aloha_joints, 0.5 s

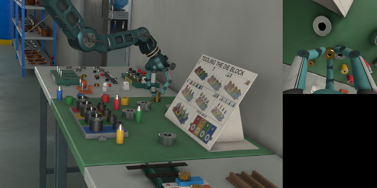R joints -21 33 65 -21 -60 -149, 616 160 875, 6 0 -100, -99 11 -6, 27, tips 0 -22 152, 19 11 152, -19 11 152. Torso joints 729. Base. Camera -43 -1561 1296, 32 92 -23, 95 -31 6
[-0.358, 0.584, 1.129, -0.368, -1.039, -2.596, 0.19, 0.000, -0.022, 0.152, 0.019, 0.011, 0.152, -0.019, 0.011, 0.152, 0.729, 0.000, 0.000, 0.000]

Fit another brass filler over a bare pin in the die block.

[-0.348, 0.298, 1.734, -0.541, -1.484, -2.407, 0.08, 0.000, -0.010, 0.147, 0.002, 0.000, 0.143, -0.005, 0.003, 0.145, 0.729, 0.000, 0.000, 0.000]
